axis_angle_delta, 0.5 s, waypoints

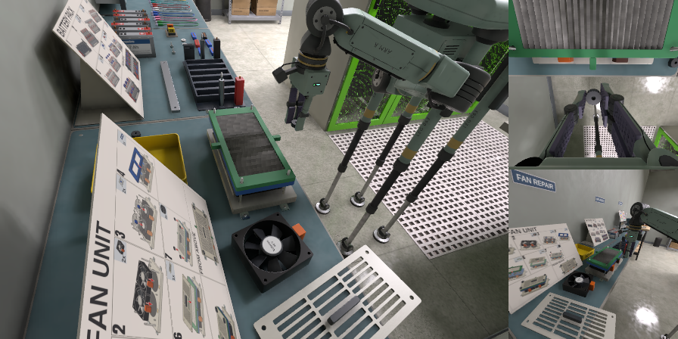R 693 186 131, 0 0 -100, 0 -100 0, 23. Base. Camera 1015 690 513, -29 -65 -70, -94 31 9

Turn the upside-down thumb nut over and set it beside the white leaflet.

position: 0.0 0.0 0.0; gripper: 1.5
base: 2.4 0.6 0.0
